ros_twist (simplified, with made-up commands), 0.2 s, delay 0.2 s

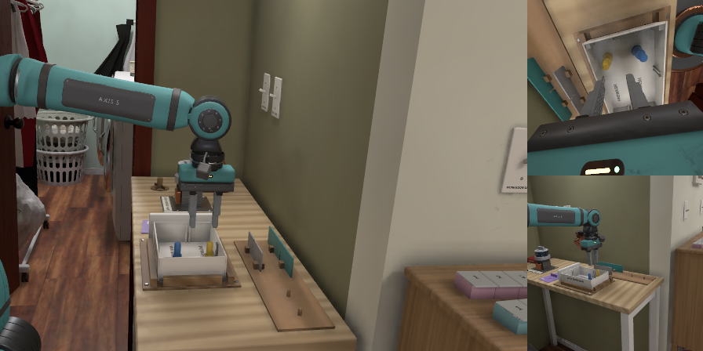R 424 -219 110, 0 0 -100, -92 39 0, 36. Camera -148 -1137 500, 60 76 -25, 80 -60 9

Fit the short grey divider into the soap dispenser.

twist: {linear: {x: 0.194, y: -0.015, z: -0.055}, angular: {x: 0.00, y: 0.00, z: 0.00}}
gripper: {position: 0.036}
